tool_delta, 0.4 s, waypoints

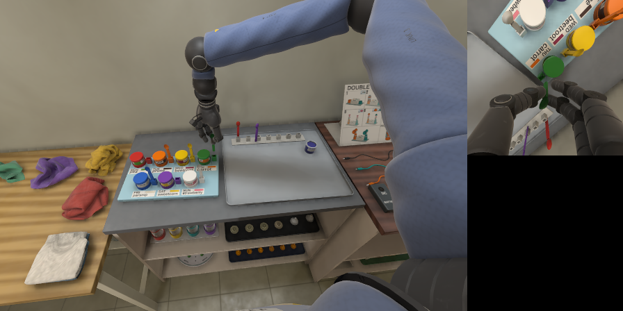R -95 573 642, -1 100 8, -71 -6 71, 2, tips 0 -10 175, 15 20 178, -15 10 175. Base. Head -15 46. Camera 720, 0 72 69, 100 0 0

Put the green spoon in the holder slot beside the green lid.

R507494505508505500498t500502499i500500500m500496498 B500500500
